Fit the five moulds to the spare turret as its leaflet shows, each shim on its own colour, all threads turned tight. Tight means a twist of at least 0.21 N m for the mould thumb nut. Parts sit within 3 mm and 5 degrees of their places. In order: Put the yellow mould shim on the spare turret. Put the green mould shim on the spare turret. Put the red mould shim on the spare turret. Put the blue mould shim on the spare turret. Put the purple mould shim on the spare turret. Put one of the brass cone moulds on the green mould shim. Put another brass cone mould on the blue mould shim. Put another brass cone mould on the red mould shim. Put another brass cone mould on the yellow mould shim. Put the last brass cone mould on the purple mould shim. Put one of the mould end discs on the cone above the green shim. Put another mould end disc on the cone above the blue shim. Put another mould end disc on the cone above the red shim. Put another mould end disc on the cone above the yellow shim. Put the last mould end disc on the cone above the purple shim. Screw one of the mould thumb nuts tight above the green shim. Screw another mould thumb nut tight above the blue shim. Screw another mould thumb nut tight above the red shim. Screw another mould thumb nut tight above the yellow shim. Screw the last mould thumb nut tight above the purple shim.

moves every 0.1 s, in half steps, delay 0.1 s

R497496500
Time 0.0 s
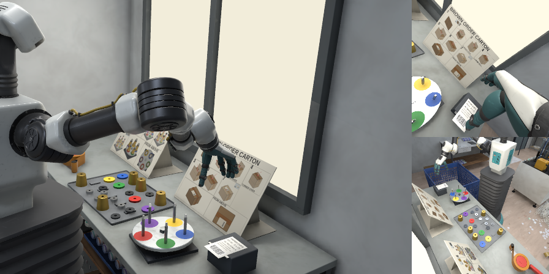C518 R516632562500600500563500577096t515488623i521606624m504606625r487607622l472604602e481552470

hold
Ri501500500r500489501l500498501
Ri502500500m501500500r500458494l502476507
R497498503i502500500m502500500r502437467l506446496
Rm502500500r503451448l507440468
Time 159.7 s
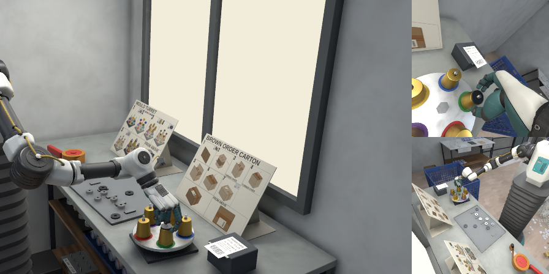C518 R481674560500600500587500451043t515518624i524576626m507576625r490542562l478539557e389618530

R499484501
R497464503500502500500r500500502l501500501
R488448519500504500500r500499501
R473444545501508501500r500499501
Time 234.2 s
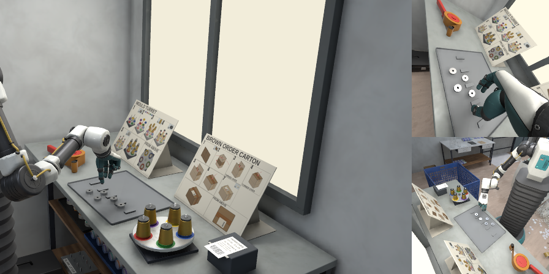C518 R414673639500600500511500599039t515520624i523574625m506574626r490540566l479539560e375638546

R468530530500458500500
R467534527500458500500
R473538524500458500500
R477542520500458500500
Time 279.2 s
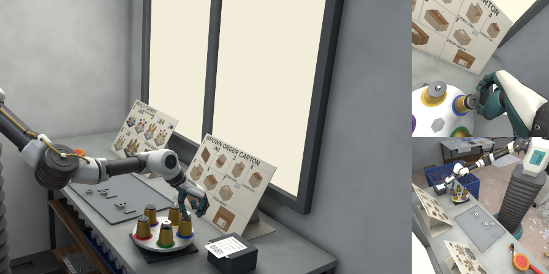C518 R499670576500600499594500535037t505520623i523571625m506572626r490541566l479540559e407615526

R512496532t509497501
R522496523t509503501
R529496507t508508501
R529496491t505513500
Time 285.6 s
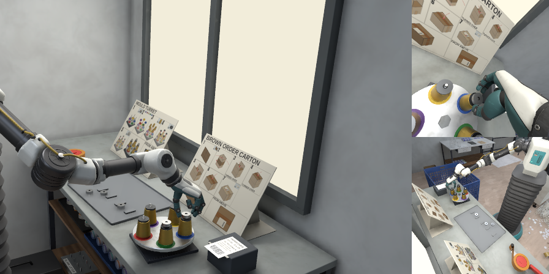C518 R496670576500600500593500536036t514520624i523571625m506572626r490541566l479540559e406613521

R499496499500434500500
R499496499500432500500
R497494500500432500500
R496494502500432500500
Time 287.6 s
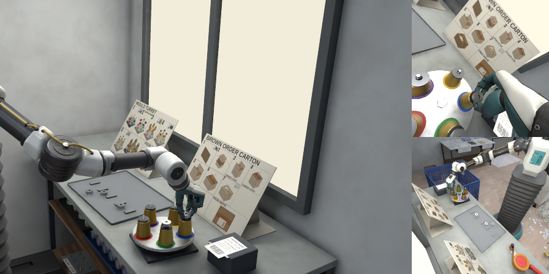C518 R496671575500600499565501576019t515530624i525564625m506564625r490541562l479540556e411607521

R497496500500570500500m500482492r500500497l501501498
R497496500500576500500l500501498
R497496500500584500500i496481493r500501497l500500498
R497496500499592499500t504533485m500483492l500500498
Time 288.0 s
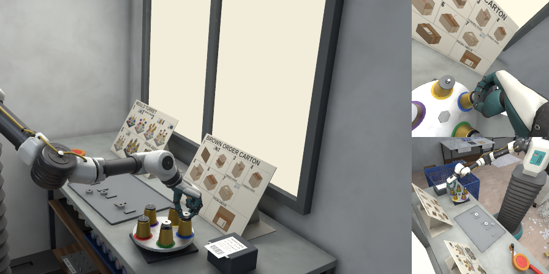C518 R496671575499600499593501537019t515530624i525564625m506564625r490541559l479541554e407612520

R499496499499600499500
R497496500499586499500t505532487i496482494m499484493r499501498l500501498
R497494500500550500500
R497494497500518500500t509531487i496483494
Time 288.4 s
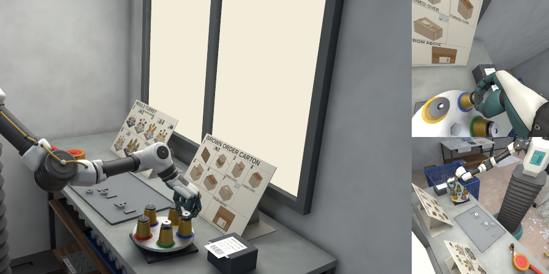C518 R496671576499600500597501476019t510530624i526563625m506564625r490542556l478541551e404622536

Rt511530488i496485494r500501499
Rt511529489i496485495m500485494
R497496497500506500500t511528489i496485495m500486494
R497496497500542500500
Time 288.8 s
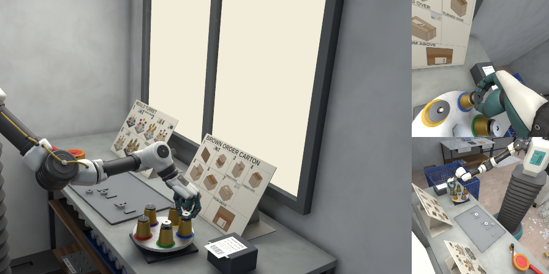C518 R496671575500600500596501474019t512530624i525564625m507564625r490543556l478542551e403622536

R499496499500582500500t510527490m499487495
R499496501499592501500
R499496501497580500500
R497496500497566500500
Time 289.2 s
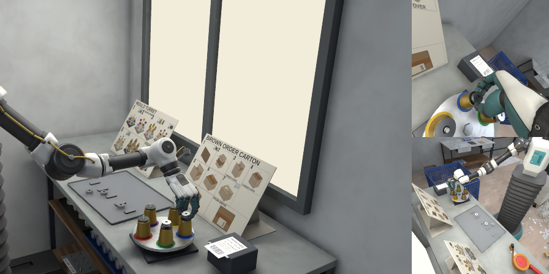C518 R496671575499600500570501428019t509529624i525563625m506563625r490543556l478542551e405620556

R496494499500558500500t514527490i497487495m500488495
R496494499500540500500t516526491i497488496
Rt518525491m499488495
Ri497489496
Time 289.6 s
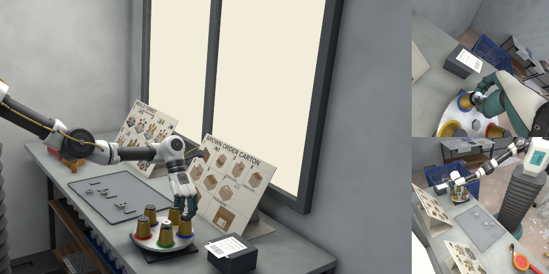C518 R496671575499600500548500412019t508529624i525562625m507564626r490543556l478542551e408613568

Rt519525491
Rm499488495
Rt510513497i498494498m500494498
Rt499500500i500499500m501500500
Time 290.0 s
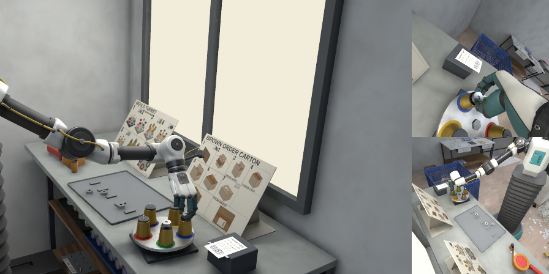C518 R496671575499600500548500412019t508529624i525563625m507564626r490543556l478542551e408613568

Rt500498500i500502500m500502500
R496494499t501496500i500504500m500504500
Rt504492500i500509500m499508500r500499502l500499501
Rt507493500i499507500m499506499r500498506l500498505
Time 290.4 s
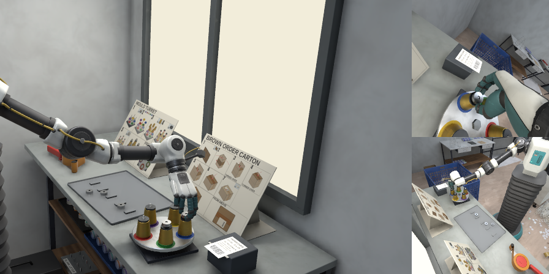C518 R496670575499600500548500412026t508526624i525566625m507567626r490543556l478542551e408612569

Rt506497500i499504500m499503499r500498506l500499504
Rr500497504l501498504
Rt502502500m500499500r500500504l501499504
Rl501500504
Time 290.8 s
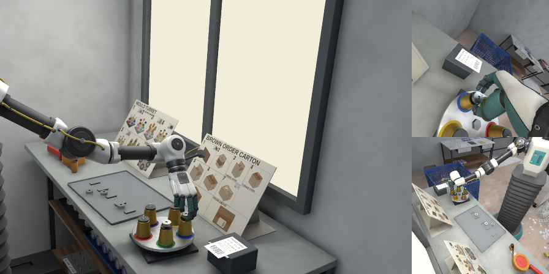C518 R496670575499600500547500412035t514521624i524572625m506572625r490539563l479539557e408612569

R496496499500488500500r500501503
R497496497500466500500
R496496496500446500500l500500501
R494496497500438500500
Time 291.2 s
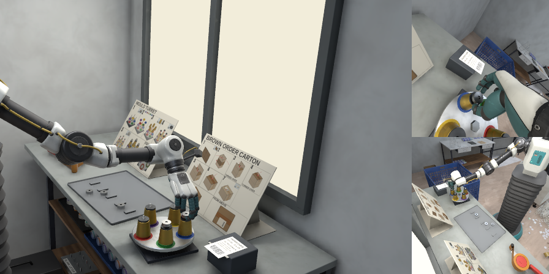C518 R496671575499600500559500419034t515522624i524572625m506571625r490540566l479539559e407616565

R496496499501424499500
R497496500501402499500
R497496500500386500500
R496494499501378501500
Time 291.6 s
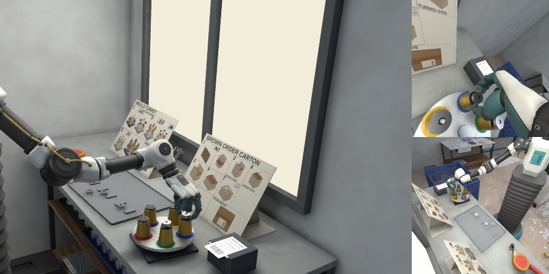C518 R496671575500600499593500464034t515522624i524572625m506571625r490540566l479539560e404623544

R497494500501388501500
R497494500503402500500
R499494501503414500500
R500494500503422500500
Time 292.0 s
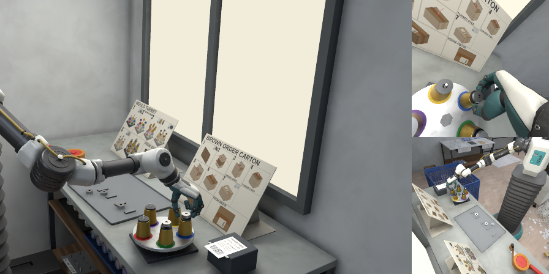C518 R495671575499600499591501542034t515522624i524572625m506571625r490540566l479539560e407612520

R501496499501426499500
R500496500501430499500
R499494499500438500500
R496494502501462501500
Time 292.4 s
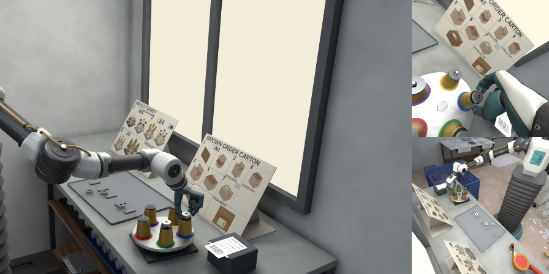C518 R496671575500600499562501578034t515522624i524572625m506571625r490540566l479539560e411607521

R496494502500484500500
hold
hold
Ri500499500m500499500
Rt500510500i500489500m500489500
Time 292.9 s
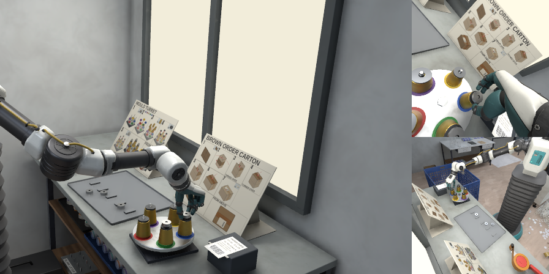C518 R496670575500600499556501583034t515522624i524572625m506571625r490540566l479539560e411606522

R496498502i500489500
Rt500500501i500499500m500500499
Rt501508498i499497498m500498498r500500499l500500499
Rt503523492i498491496m500492495r500500497l500500497
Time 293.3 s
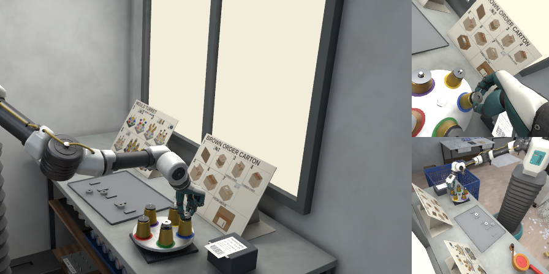C518 R496670575500600499556501583025t515526625i524566626m506566625r490540566l479539560e411606522

Rt504533486i498484494m499486494l501500497
Rt504530487m499486494r500500497
Rt504532487i497481494m499484494r500500497l501501498
R499494501500516500500m500484494l500500498
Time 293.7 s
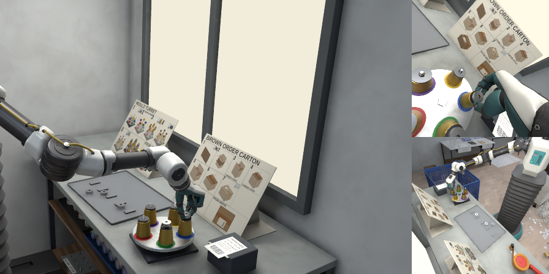C518 R496671575500600499556501583020t515530623i524566625m505565624r490540562l479539557e411607522

R497494500500540500500t505531486r500500497l500500498
R497496500500560500500t505532486l500500498
R497496500501568499500i498483494r500501497l500501498
R497496500500574500500
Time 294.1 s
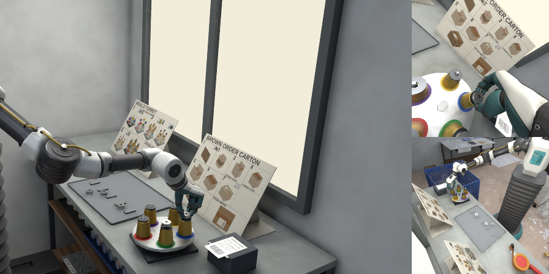C518 R496671575499600499573501569019t511530623i524564625m506564625r490540559l479540554e409608519

R499496499499580499500t512533486r500501498l500501498
R499496499499588499500t515532486m499482492
R500494497499602499500t518532486i496487495r499501499
R498494496500614500500
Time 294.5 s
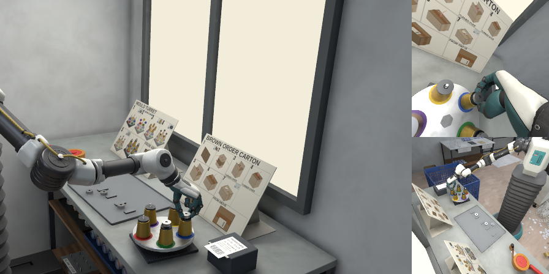C518 R496671576500600500597500523017t504532622i525561624m507566625r490541557l478541552e405616523

R497494500500622500500t521531486i496484494r500501499l500501499
R496492507500618500500t512527488i497484494m500490495r500501499
R498492514500598500500t511525489i497481494m500494498r500501499
R501490520499576499500t510518493i498484495m500496500
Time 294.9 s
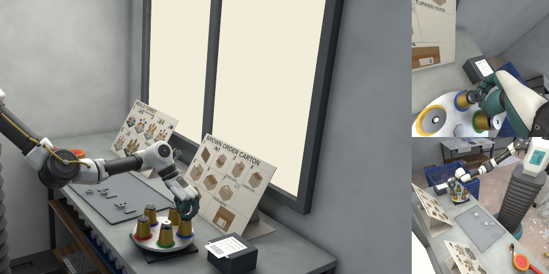C518 R495671572499600500585501447000t508543619i523561624m506551619r490542556l478542551e404623545

R501494517500564500500t510512496m500494499
R499496516501554499500t509504500i498488496m499494498
R498496517501532499500t509499503i498491498m499495499
Rt509494505i498494499m500497500
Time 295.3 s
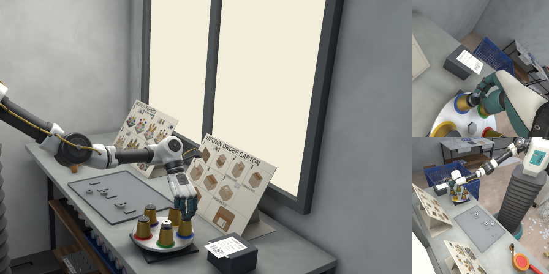C518 R496670573499600499552500414000t506551616i524558625m506556623r490543556l478542551e407615565

R497498516503500500500t509490505i499496499m500497499
Rt509487506i499496499m500497499
Rt509486506i499497499m500497498r500500501l501499501
Rt505486506r500499502
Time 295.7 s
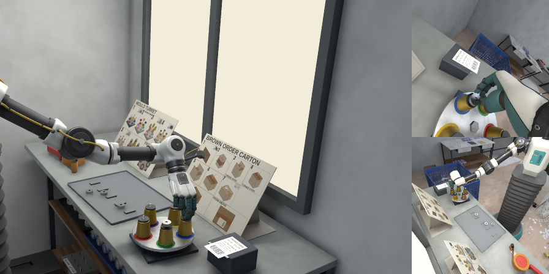C518 R496670573499600499547499412000t506552617i524559626m506559626r490543556l478542551e408613568

Rt505484507i499499500m500500499r500499503
R497498516t504477507i500506500m500507500r500499504l501498503
Rt503471507i500512500m500512500r500497505l500499505
Rt503470507i500512500m500512500r500499506l500499504
Rt506468507i500508500r500500505
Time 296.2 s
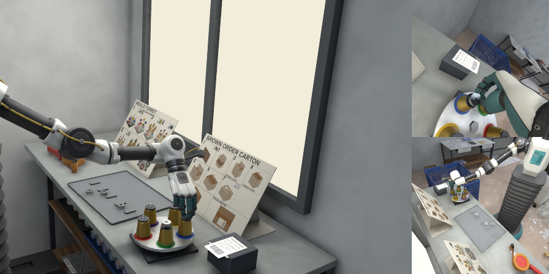C518 R496669573500600499547499412003t505547618i524565626m506566626r490541561l479540554e408613568

Rt509466506l500500502
Rt511463506r500500502
Rt514460506l500500502
Rt517458505
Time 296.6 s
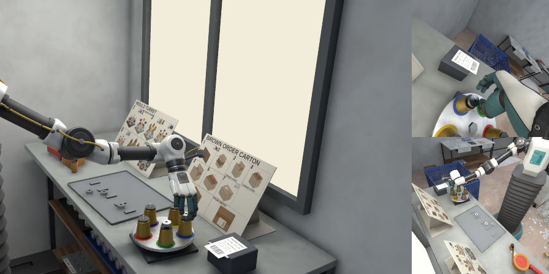C518 R496669572500600498547499412020t504538618i524573626m506573626r490540566l478540558e408613567

Rt520456504
Rt523455502l501500501
Rt523456501
Rt520471498
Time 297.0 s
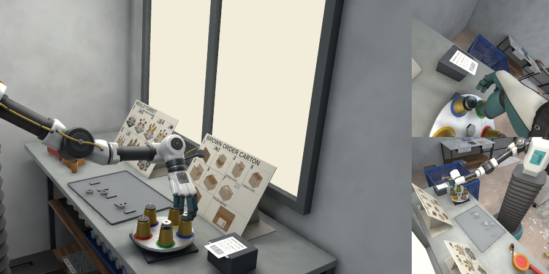C518 R496669572500600499547499412038t511521624i524573626m506573626r490540566l479539559e408613567

R500498503t497514501
R491488498501492499500t490525503
R479478505503478500500t490523501
R468472512500468500500t494512500
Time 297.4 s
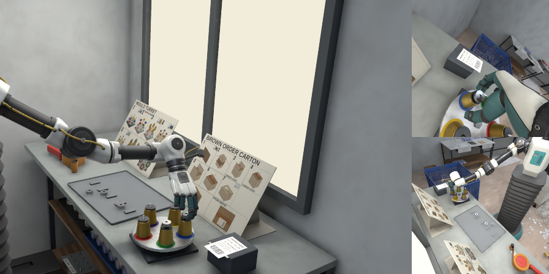C518 R495670577500600500550500414047t520512625i524573626m506573626r490540566l479539559e406616565

R458474526500458500500t496505499
R445480537500450500500
R436482544501442501500t499501500
R425484551501432501500
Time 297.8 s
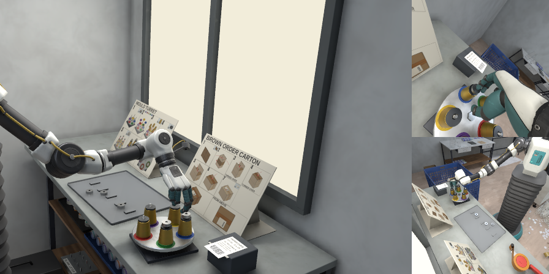C518 R487666582500600500574500432039t515520624i524574626m506573626r490540566l479539559e400626551

R415486558501420501500
R407488562501414501500
R406488566501412501500
R406492566501414501500
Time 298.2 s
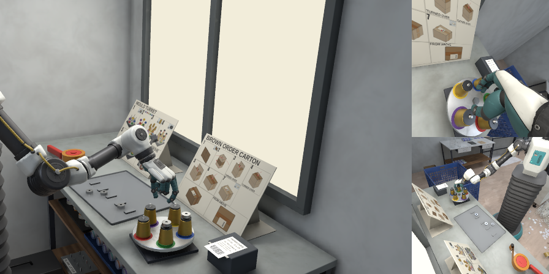C518 R471664593499600500598501479038t515520624i524573626m506573626r490540566l479539559e393632537

R406494569501412501500
R407494567501412501500
R407494567501412501500
R409494566501412501500
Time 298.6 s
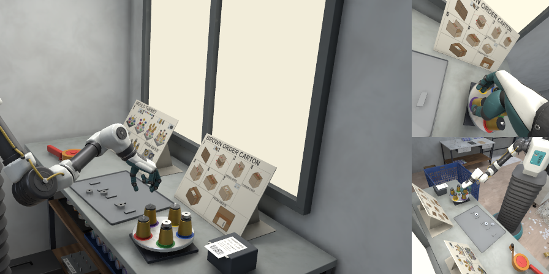C518 R453663606499600499593501537038t515520624i524573626m506573626r490540566l479539559e388634531

R407496567503414503500
R411496566503416503500
R417498562501422501500
R446496543501446501500
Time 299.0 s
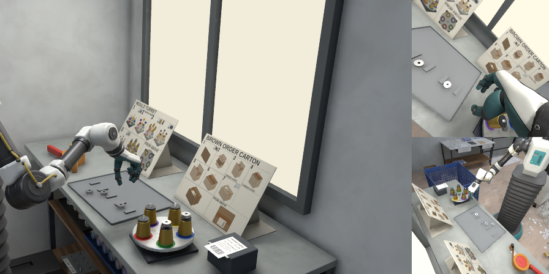C518 R435662618499600499558502581038t515520624i524573626m506573626r490540566l479539559e384637533

R476496521501476501500
hold
hold
hold
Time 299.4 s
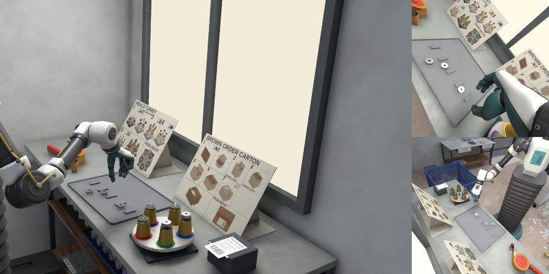C518 R430662622499600499543501590038t515520624i524573626m506573626r490540566l479539559e383638535

hold
hold
R499498504
hold
hold
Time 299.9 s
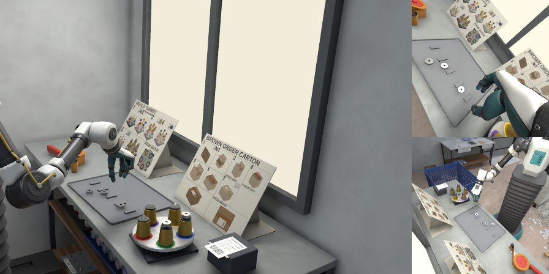C518 R431662622499600499543501590038t515520624i524573626m506573626r490540566l479539559e383638535

hold
B499503498
B497513492
B494526485
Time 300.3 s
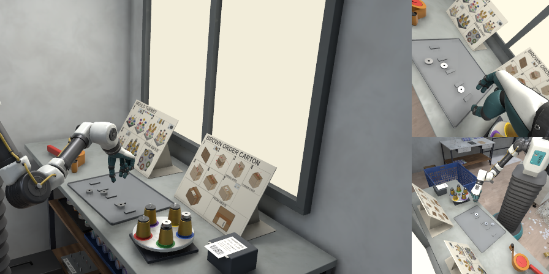C518 R431663622498600499544501590038t515520624i524573626m506573626r490540566l479539559e383638535

B492537478
R486492504 B491543475
B491540476
B493531482
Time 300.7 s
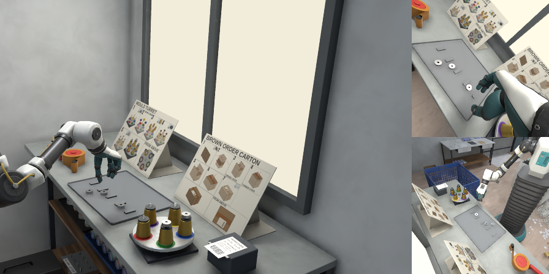C518 R415662619499600499550501586038t515520624i524573626m506573626r490540566l479539559e362638535

B496517490
hold
hold
hold
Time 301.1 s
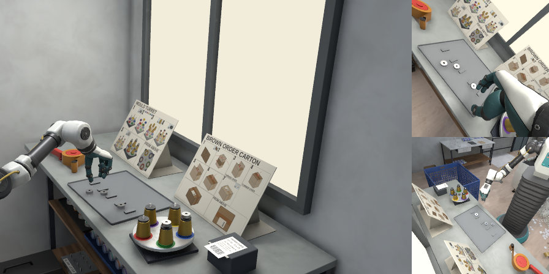C518 R414663617498600499552501586038t515520624i524573626m506573626r490540566l479539559e359637534

hold
hold
hold
hold
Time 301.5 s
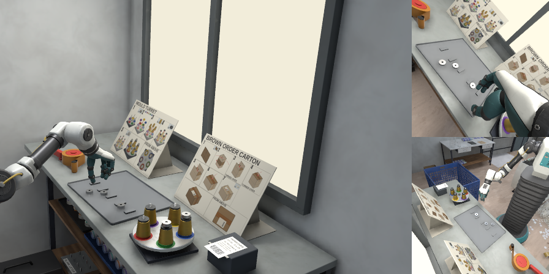C518 R413662618499600499552501586038t515520624i524573626m506573626r490540566l479539559e358638535

hold
R499498504500498500500
R485498532500486500500
R468498565500472500500
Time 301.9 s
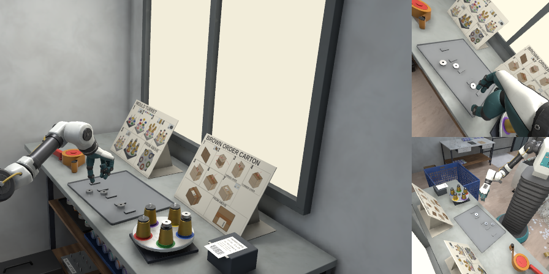C518 R413663619499600499549501587038t515520624i524573626m506573626r490540566l479539559e357639537

R458502589501464499500
R457506593501462499500
R459510590500462500500
R459514587500460500500
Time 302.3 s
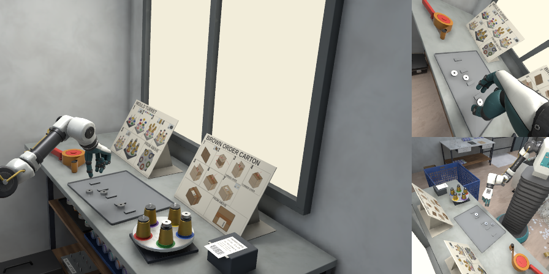C518 R406664635499600500529501596038t515520624i524573626m506573626r490540566l479539559e352642553

R461522586501460499500
R462530581501462499500
R463540577501462499500
R466550571501462499500
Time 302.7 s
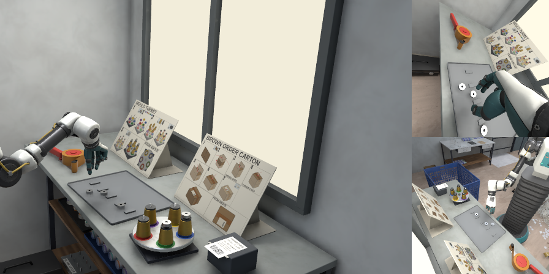C518 R398670653500600499499501600038t515520624i524573626m506573626r490540566l479539559e347640575

R469564561501462499500
R474574550500462500500
R483578531500464500500
R490574518503468500500
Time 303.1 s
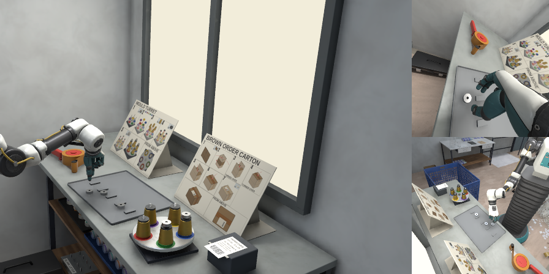C518 R394685664500600499473501596038t515520624i524573626m506573626r490540566l479540559e348635585

R495546503503480500500
R496516499501492499500
hold
hold
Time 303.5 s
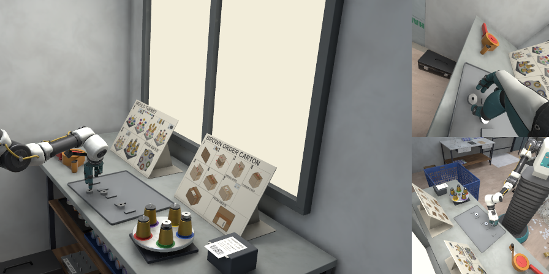C518 R393691664500600500465500594038t515520624i524573626m506573626r490540566l479539559e349634587

hold
hold
R500510500
R499524499
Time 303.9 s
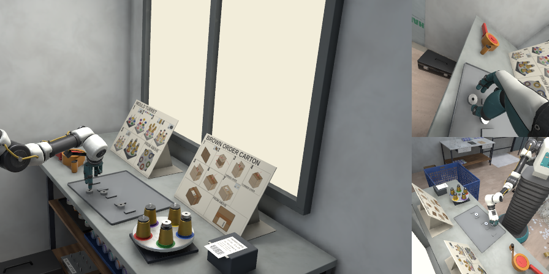C518 R393691664500600500465500594038t515520624i524573626m506573626r490540566l479539559e349634587

R497530497
R496526499
R497520500
R497514500
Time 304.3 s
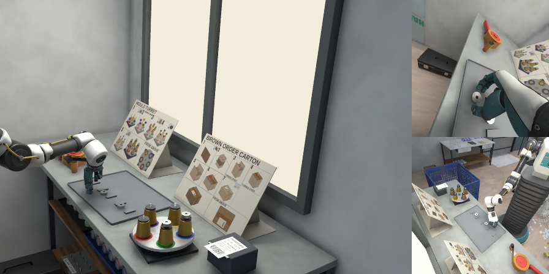C518 R393698664500600500465500594038t515520624i524573626m506573626r490540566l479539559e350633588

R497506500
hold
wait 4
R497496497
hold
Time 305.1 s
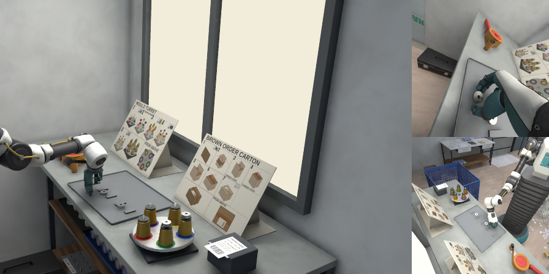C518 R393699664500600500465500594038t515520624i524573626m506573626r490540566l479539559e350633588

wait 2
Rt500505500i500493500m500494500
hold
Rt500505500i500493499m500494499
Rt500504500i500493499m500494499
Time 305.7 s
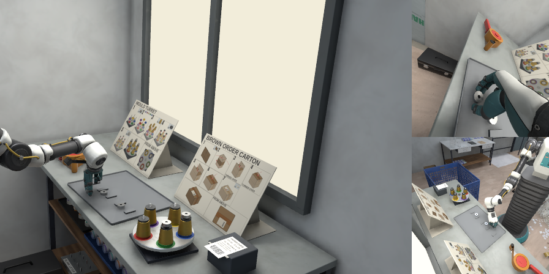C518 R393699664500600500465500594030t515524624i524568626m506569626r490540566l479539559e350633588

Rt500504500i500494500m500495500
Rt500499500i499500500m500498500
Rt500506498i499499499m500499499r500500499
Rt501512497i499496498m500497498r500500497l500500498
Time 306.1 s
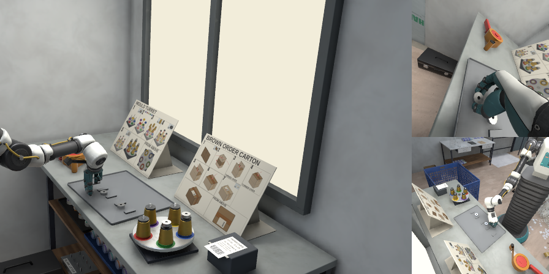C518 R393699664500600500465500594025t515525625i524564626m506565626r490540566l479539559e350633588

Rt501516496i499493498m500495498
Rt501514497m500494498r500500497l500500497
R497490500m500493498r500500497
R497478500t500513497r500500497l501500498
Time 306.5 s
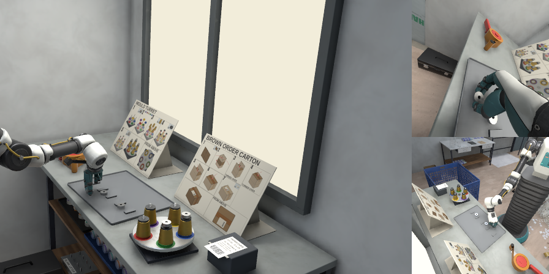C518 R393699664500600500465500594022t516528624i523564625m506565625r490540563l479540557e350633588

R497466500r500500497l501501498
R497458497500502500500
R505444488500506500500m499493497r500500497l500500498
R516426477500510500500
